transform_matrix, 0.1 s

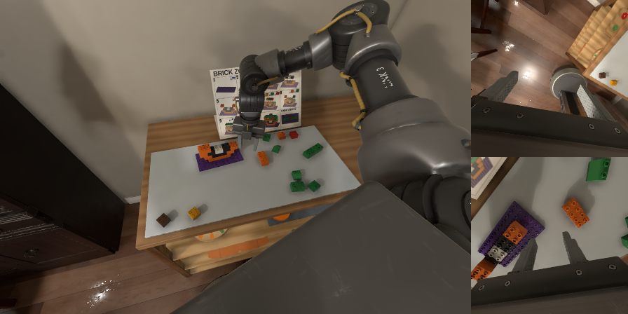R 518 -325 98, 0 0 -100, -70 -72 0, 48. L 495 406 375, 0 0 -100, 0 -100 0, 110. Base. Head -30 50. Camera 117 -38 616, 56 -32 -77, -50 -87 0
right matrix: 0.716 -0.699 0.001 0.518 -0.699 -0.716 -0.002 -0.325 0.002 0.001 -1.000 0.098; gripper: 0.048
left matrix: 1.000 0.001 -0.001 0.495 0.001 -1.000 -0.001 0.406 -0.001 0.001 -1.000 0.375; gripper: 0.110
base: 0.000 0.000 0.000
head: -0.524 0.873

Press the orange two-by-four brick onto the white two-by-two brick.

right matrix: 0.908 -0.420 0.001 0.493 -0.420 -0.908 -0.002 -0.371 0.002 0.001 -1.000 0.072
left matrix: 1.000 0.001 0.000 0.495 0.001 -1.000 0.000 0.405 0.000 0.000 -1.000 0.375
